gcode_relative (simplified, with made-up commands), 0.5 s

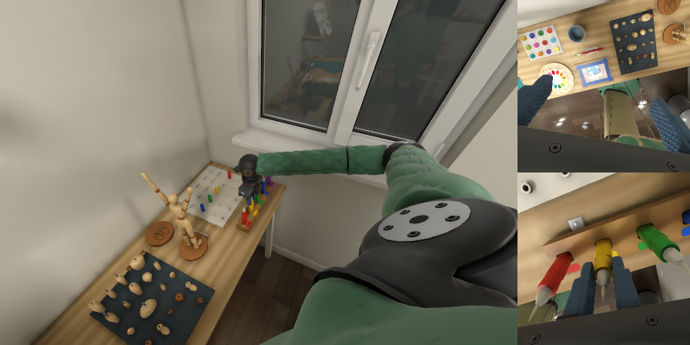R 634 -388 897, 0 0 -100, 37 -93 0, 20. L 562 309 1551, 0 0 -100, 0 -100 0, 110. Base. Head -37 43. Camera 127 -50 1652, 58 -43 -69, -60 -80 0

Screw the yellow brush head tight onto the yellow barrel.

T1 G91 G1 X0.2 Y0.4 Z-0.6 A-0.1 B0.2 C-61.1 S16.9
